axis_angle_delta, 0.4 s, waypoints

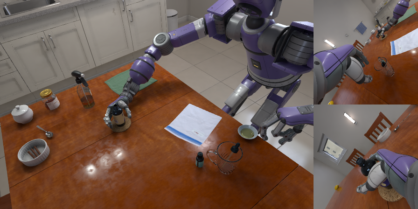R 736 -144 830, 24 97 -5, 97 -24 -2, 72, tips 15 3 124, 21 90 125, 4 90 125, -13 91 122. L 448 354 969, 36 -11 -93, -64 70 -32, 36, tips 15 -21 125, 24 -72 125, 6 -72 125, -10 -41 66. Camera 910 519 1487, -36 -65 -67, -83 55 -9

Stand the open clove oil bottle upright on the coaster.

right position: -0.3 -1.1 0.1; rotation: -0.83 0.49 -0.26 0.8; gripper: 7.2; thumb: 0.0 0.0 0.0; index: 0.0 0.0 0.0; middle: 0.0 -0.1 0.0; ring: 0.0 0.0 0.0
left position: 0.0 0.0 0.0; gripper: 3.7; thumb: 0.0 0.1 0.0; index: 0.0 0.0 0.0; middle: 0.0 0.0 0.0; ring: 0.0 0.0 0.0
